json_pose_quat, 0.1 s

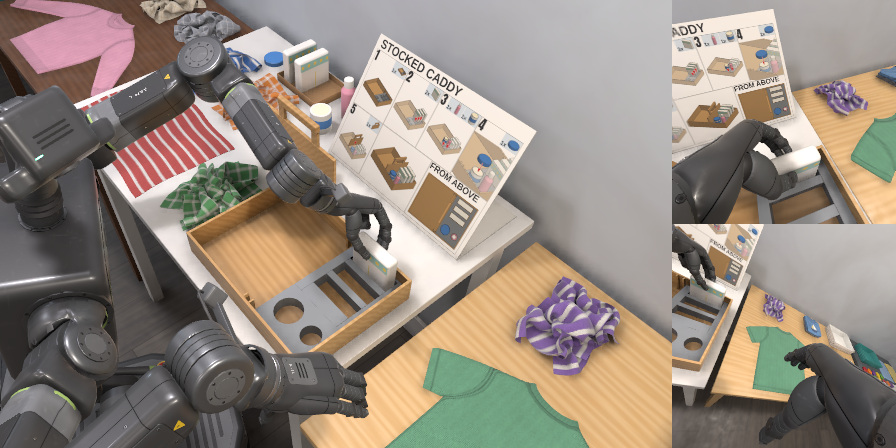R 359 -403 1076, 0 0 -100, 100 0 0, 96, tips 15 -12 123, 21 106 124, 4 106 125, -13 107 122, -28 104 102. L 576 -98 948, 14 -46 -88, -93 -36 5, 23, tips 16 -28 124, 24 -66 125, 7 -66 125, -10 -43 56, -22 -41 51. Base. Camera 281 -717 1805, 22 62 -76, 94 -33 1
{"right": {"position": [0.359, -0.403, 1.076], "rotation": [0.001, -0.707, -0.707, 0.000], "gripper": 0.096, "thumb": [0.015, -0.012, 0.123], "index": [0.021, 0.106, 0.124], "middle": [0.004, 0.106, 0.125], "ring": [-0.013, 0.107, 0.122], "little": [-0.028, 0.104, 0.102]}, "left": {"position": [0.576, -0.098, 0.948], "rotation": [0.159, 0.804, -0.541, 0.191], "gripper": 0.023, "thumb": [0.016, -0.028, 0.124], "index": [0.024, -0.066, 0.125], "middle": [0.007, -0.066, 0.125], "ring": [-0.010, -0.043, 0.056], "little": [-0.022, -0.041, 0.051]}, "base": [0.000, 0.000, 0.000]}

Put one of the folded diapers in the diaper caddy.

{"left": {"position": [0.576, -0.098, 0.945], "gripper": 0.009, "thumb": [0.016, -0.039, 0.122], "index": [0.023, -0.060, 0.123], "middle": [0.006, -0.059, 0.122], "ring": [-0.010, -0.042, 0.056], "little": [-0.021, -0.041, 0.051]}}
